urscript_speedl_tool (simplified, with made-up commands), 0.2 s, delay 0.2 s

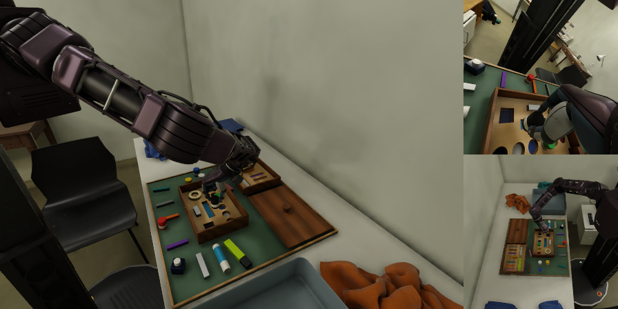R -68 466 548, -1 100 0, -98 -1 22, 14, tips 13 19 104, 13 53 106, 6 38 53, -8 35 48, -18 34 44. Base. Camera 573, -1 49 87, 100 3 0

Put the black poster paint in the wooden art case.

speedl(in_tool([0.004, -0.055, 0.059, 0.00, 0.03, -0.14]), a=5)
rq_move(255)
set_thumb([0.000, 0.000, 0.000])
set_index([0.000, 0.000, 0.000])
set_middle([0.000, 0.000, 0.000])
set_ring([0.000, 0.000, 0.000])
set_little([0.000, 0.000, 0.000])
set_base([0.000, 0.000, 0.00])
